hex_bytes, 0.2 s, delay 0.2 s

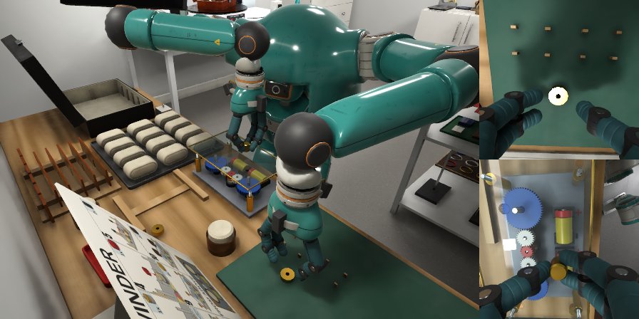R 14 388 625, -4 100 -3, 74 5 67, 6, tips 0 -15 144, 12 8 146, -12 7 146. L 80 435 330, 1 100 0, 64 -1 -76, 34, tips 0 26 146, 12 -25 147, -12 -25 147. Base. Camera 1291, 0 57 82, 100 1 0

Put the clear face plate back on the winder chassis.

804806802800800800FFF800800800800800800800800800800800800800800800BA9800800800800800800800800800800800800
